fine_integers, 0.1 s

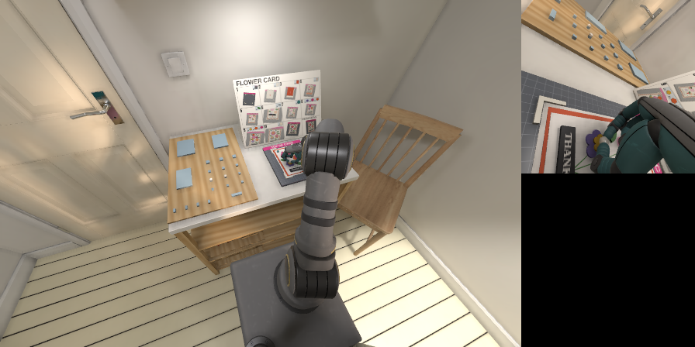R 481 -151 21, 3 3 -100, 63 78 4, 2, tips 15 27 90, 16 47 91, 5 37 54. Base. Head -18 50. Camera 13 135 578, 61 -20 -77, -31 -95 0
48082,-15100,2120,10440,29457,633,200,1454,2741,9000,1582,4654,9140,518,3748,5424,0,0,0,-3128,8725

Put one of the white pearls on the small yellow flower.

48044,-15118,1985,10450,29454,628,329,1450,2591,9000,1585,4754,9139,519,3750,5415,1,0,-1,-3106,8728
